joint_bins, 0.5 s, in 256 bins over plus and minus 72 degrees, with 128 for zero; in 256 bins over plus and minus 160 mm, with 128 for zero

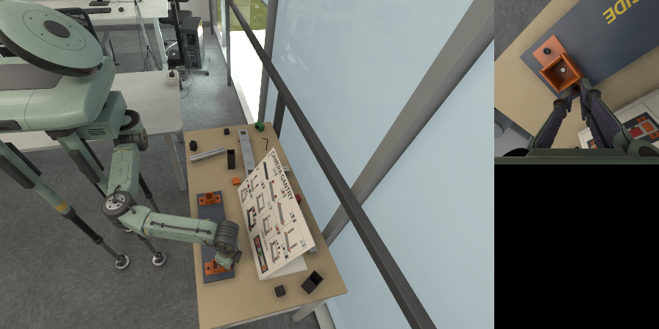R joints 90 93 -86 71 91 -94 15, 593 -506 39, 0 -1 -100, 55 84 0, 12. Torso joints 617. Base. Camera 587 -794 939, 12 64 -76, 99 -14 4

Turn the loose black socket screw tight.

128 126 129 128 126 127 125 0 131 128 128 128
